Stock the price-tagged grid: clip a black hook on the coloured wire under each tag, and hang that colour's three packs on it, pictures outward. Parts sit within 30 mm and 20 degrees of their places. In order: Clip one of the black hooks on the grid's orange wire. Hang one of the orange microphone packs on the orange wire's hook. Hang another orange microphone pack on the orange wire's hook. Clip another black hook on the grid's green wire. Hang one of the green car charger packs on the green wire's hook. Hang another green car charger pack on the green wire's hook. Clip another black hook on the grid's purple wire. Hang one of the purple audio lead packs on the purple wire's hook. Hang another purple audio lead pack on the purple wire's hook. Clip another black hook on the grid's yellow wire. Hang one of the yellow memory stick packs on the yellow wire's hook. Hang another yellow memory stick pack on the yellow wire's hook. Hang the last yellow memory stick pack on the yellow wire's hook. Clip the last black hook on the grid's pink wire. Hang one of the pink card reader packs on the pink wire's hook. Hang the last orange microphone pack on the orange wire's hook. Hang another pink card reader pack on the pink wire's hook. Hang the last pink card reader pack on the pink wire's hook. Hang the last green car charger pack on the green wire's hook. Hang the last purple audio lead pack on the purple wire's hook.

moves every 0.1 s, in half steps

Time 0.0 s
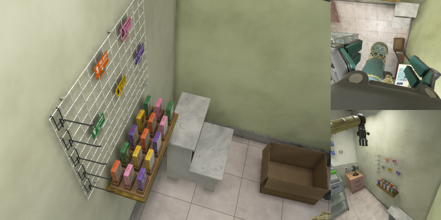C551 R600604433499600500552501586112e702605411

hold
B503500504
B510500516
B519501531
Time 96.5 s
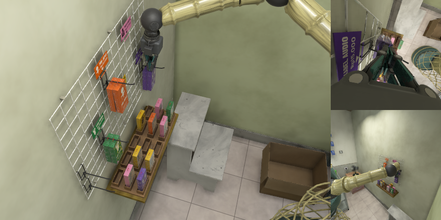C551 R485733501496600502595504469002e605654514

R500498498500500500508
hold
hold
R500494498
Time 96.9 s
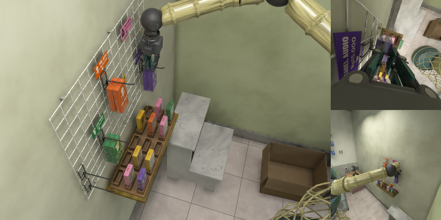C551 R485733501496600502595504469016e604654514

R502488498
R502480498
R504474498
R515474491
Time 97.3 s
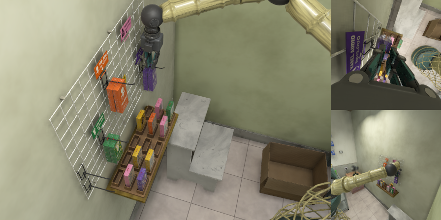C551 R486729501496600502595504469014e605652514

R534482481
R537488465
R522492444
R501494416502494504500
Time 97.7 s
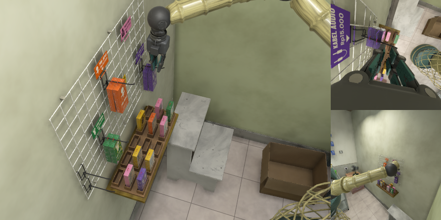C551 R492727493496600502595505469014e610649516

R486496391505486510500
R483496378511476517500
R482496376514464523500e480484476
R479496378518458527524e480484476
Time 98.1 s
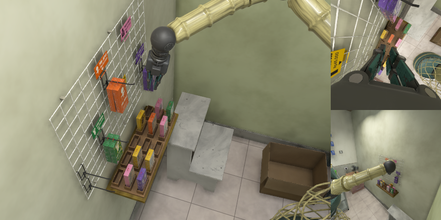C551 R488726465480598509597521492014e605645511

R477498378522456530500
R476498376524456528500
R478500376526458526500
R476500374530458526500
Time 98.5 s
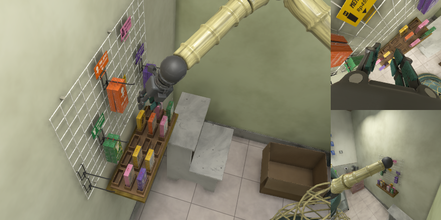C551 R482726438456588517588538529038e598639502

R476500376532460527500e447474428
R475500378534462527500e444478419
R473502378538464525500e441478407
R473502380540466523500e440480395
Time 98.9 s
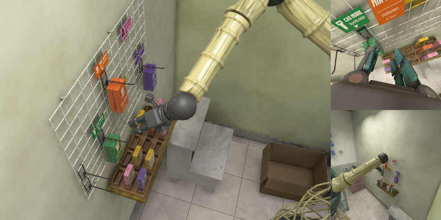C551 R476726411435572523567540563038e585633483

R473502378542468523500e441482383
R473500378542472523500e442486373
R471500377544474522500e444492363
R471504383546476522500e453498360
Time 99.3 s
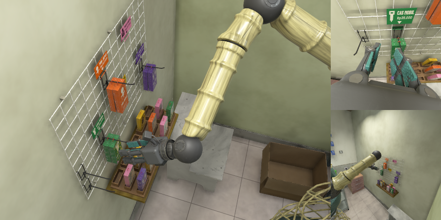C551 R470727384419551528545524586038e572630455

R470504389546478522500e459504356
R471504405541484517500e470508373
R471504430531490512500e478514400
R473508458521494510500e485518435
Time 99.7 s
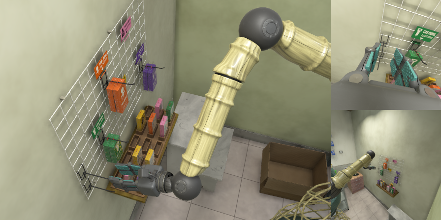C551 R463728365411533530533502594038e565632427

R473506486510496505500
R480506502504498502500
R492502505
hold
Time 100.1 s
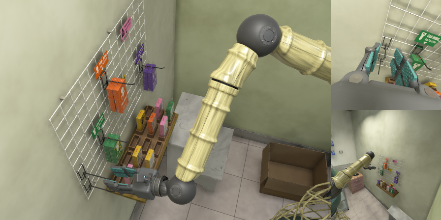C551 R459729365410530530532500595038e563635423

R500498498
hold
R494502504500500500478
R481506509
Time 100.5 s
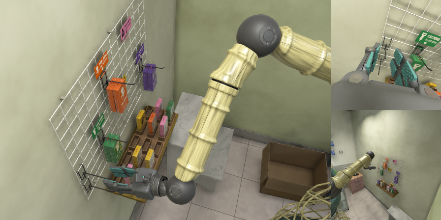C551 R458729365410530530532500595032e563635423

R467510511
R457512515
R459512515
R471510512
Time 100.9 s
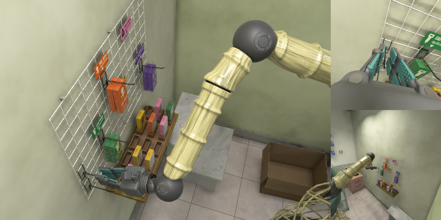C551 R450732368410530530532500595016e562639423

R483504507500500500484
R494500502
hold
hold
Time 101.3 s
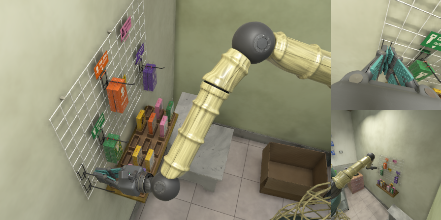C551 R448732369410530530532500595002e561640423

R502494498
R502484498
R502472498
R502466500
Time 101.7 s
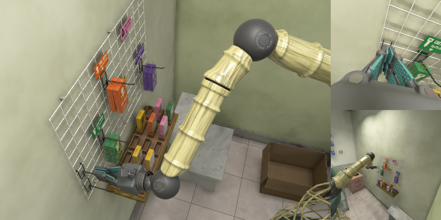C551 R448728369410531530532500595002e562638423

R516472495e507482509
R537484489
R563492489
R591498493500500498500
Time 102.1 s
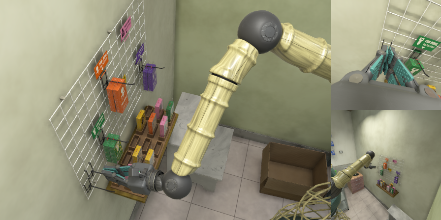C551 R459725367410531530531500595002e564633425

R606500510e522462528
R606500536498502498500e525462546
R593502563498502496500e527466560
R576502586e532468575
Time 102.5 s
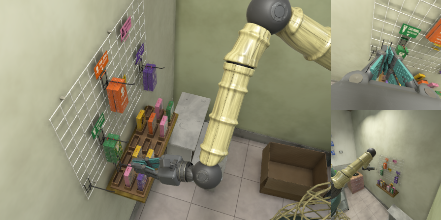C551 R479725374410532530531500595002e570624434

R563502599e536472585
R550502606500502498500e537478589
R539502613500502496500e541482593
R531502617e545486596
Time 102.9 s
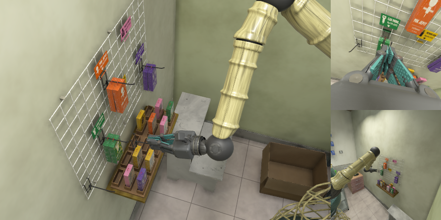C551 R491726400411534530531500595002e578619454

R521502618498500498500e549490596
R513502617498500498500e551496594
R503500617e551502590
R493500616500502496500e552504584
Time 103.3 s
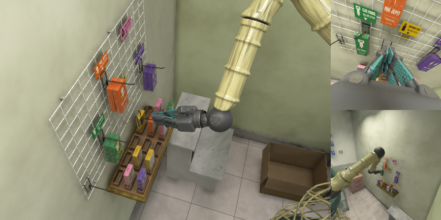C551 R493726426411536529531500595002e589618475

R479500611
R466500604500500498500
R455500587500500498500
R449500558
